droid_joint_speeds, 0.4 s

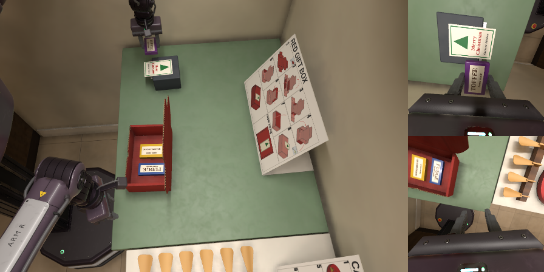R joints 101 53 -112 131 -74 -12 -31, 370 -189 201, 13 -1 -99, 28 -96 5, 40. L joints 97 66 -122 78 -66 8 -164, 477 478 136, -1 1 -100, -100 -4 1, 49. Torso joints 829. Base. Camera 615 -415 1055, 4 45 -89, 100 -9 0

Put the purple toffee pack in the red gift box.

[0.00, 0.00, 0.00, -0.01, 0.00, 0.00, -0.01, 0.64, -0.15, -0.19, 0.18, 0.67, 0.02, -0.33, 0.71, 0.66, 0.000, 0.000, 0.000, 0.000]
